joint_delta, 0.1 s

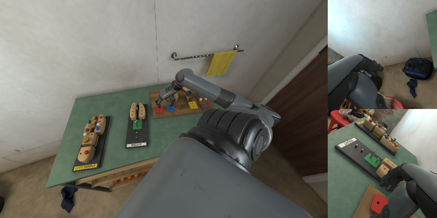R joints -33 56 29 123 89 -71 -43, 372 -436 114, 0 0 -100, 71 70 0, 63, tips 16 7 123, 27 86 125, 6 87 124, -13 40 66. L joints -10 63 45 133 75 -98 20, 414 443 356, 0 0 -100, -100 0 0, 96, tips 17 13 122, 29 -106 123, 6 -107 125, -18 -107 121. Torso joints 660. Base. Head -52 50. Camera 97 -60 630, 39 -51 -77, -79 -61 0

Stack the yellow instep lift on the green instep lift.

R469485567427554447392501t500500500i500500500m500500500r500500500 L500500499500500500500500
